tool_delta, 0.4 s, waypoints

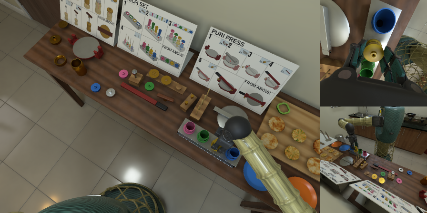R 255 935 205, -1 100 0, -54 -1 -84, 48. Base. Camera 1043, -1 93 38, 100 1 0

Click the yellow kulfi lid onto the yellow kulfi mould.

R500500510500500501491 B500500500
